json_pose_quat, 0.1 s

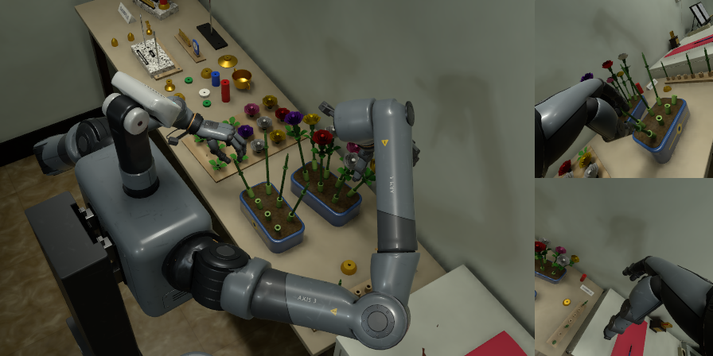R 500 -175 1366, 0 0 -100, 100 0 0, 96, tips 17 -13 122, 29 106 124, 6 107 125, -18 107 121. L 441 322 971, 23 -40 -89, -72 54 -43, 22, tips 17 -28 123, 25 -67 124, 6 -67 124, -13 -40 67. Base. Camera -193 -765 2333, 37 54 -76, 83 -56 1
{"right": {"position": [0.500, -0.175, 1.366], "rotation": [0.000, -0.707, -0.707, 0.000], "gripper": 0.096, "thumb": [0.017, -0.013, 0.122], "index": [0.029, 0.106, 0.124], "middle": [0.006, 0.107, 0.125], "ring": [-0.018, 0.107, 0.121]}, "left": {"position": [0.441, 0.322, 0.971], "rotation": [0.019, -0.417, 0.877, -0.236], "gripper": 0.022, "thumb": [0.017, -0.028, 0.123], "index": [0.025, -0.067, 0.124], "middle": [0.006, -0.067, 0.124], "ring": [-0.013, -0.040, 0.067]}, "base": [0.000, 0.000, 0.000]}

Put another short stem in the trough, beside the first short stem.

{"left": {"position": [0.436, 0.317, 0.990], "rotation": [0.018, -0.401, 0.886, -0.233], "gripper": 0.023, "index": [0.026, -0.067, 0.124], "ring": [-0.013, -0.040, 0.066]}}
